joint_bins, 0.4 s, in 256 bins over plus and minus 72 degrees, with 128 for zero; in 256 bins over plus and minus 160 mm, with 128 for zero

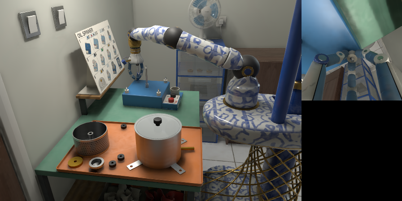R joints 0 66 -61 56 54 82 17, 616 -248 98, 0 0 -100, 43 -90 0, 15, tips 0 -16 146, 15 8 146, -13 7 146. Torso joints 451. Base. Camera 276 1045 594, 18 -88 -44, -98 -18 -4

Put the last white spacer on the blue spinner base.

128 129 129 129 128 127 128 38 127 118 131 142 136 135 115 134 133 128 128 128 128
